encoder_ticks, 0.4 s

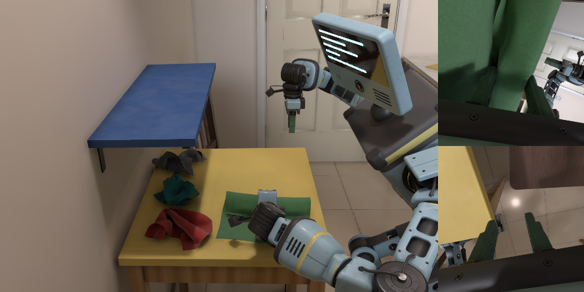R joints 136 73 -70 128 -73 108 -122, 410 -333 65, 1 0 -100, 0 -100 0, 41. L joints 109 61 -67 108 136 -57 27, 519 148 35, -4 -91 -41, -2 -41 91, 41. Torso joints 174. Base. Camera 561 1156 715, 8 -90 -44, -100 -6 -5
3594,2882,1252,3508,1215,3278,661,41,3291,2739,1285,3273,3597,1405,2352,41,174,0,0,2048

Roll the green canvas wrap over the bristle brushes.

3594,2882,1251,3508,1214,3278,661,41,3273,2743,1297,3269,3619,1409,2327,39,174,0,0,2048
